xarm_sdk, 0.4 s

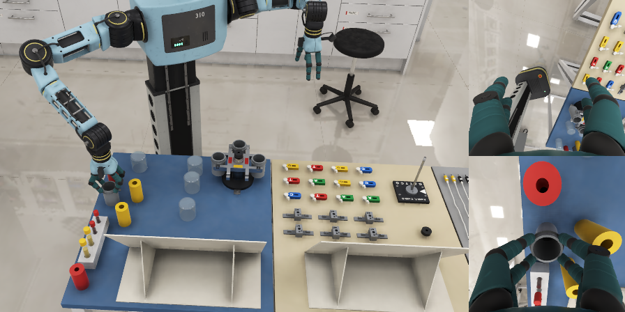R 346 -418 81, 0 0 -100, 44 90 0, 33, tips 19 -25 130, 19 25 130, -19 24 131, -19 -24 131. L 303 389 305, 0 0 -100, 96 -26 0, 112, tips 19 66 131, 19 -66 131, -19 -66 131, -19 66 131. Base. Camera 1479 -557 1226, -64 35 -68, 46 89 2
right.set_servo_cartesian([345.7, -417.7, 81.0, 179.9, 0.0, 153.7])
right.set_gripper_position(251)
right.move_thumb(18.8, -24.5, 130.4)
right.move_index(18.6, 24.6, 130.5)
right.move_middle(-18.6, 24.3, 130.7)
right.move_ring(-18.6, -24.4, 130.5)
left.set_servo_cartesian([303.0, 389.1, 305.3, -179.8, 0.1, 74.6])
left.set_gripper_position(850)
left.move_thumb(18.6, 66.1, 131.0)
left.move_index(18.6, -66.1, 131.0)
left.move_middle(-18.6, -66.1, 131.0)
left.move_ring(-18.6, 66.1, 131.0)
base.move(0.0, 0.0, 0.0)

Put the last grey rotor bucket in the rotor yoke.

right.set_servo_cartesian([348.1, -411.9, 142.7, 179.9, 0.0, 153.7])
right.set_gripper_position(129)
right.move_thumb(18.9, -15.5, 128.5)
right.move_index(18.6, 10.9, 126.6)
right.move_middle(-18.6, 10.1, 126.8)
right.move_ring(-18.6, -10.5, 126.8)
left.set_servo_cartesian([302.6, 389.0, 305.6, -179.9, 0.1, 74.6])
base.move(0.0, -0.1, 0.0)
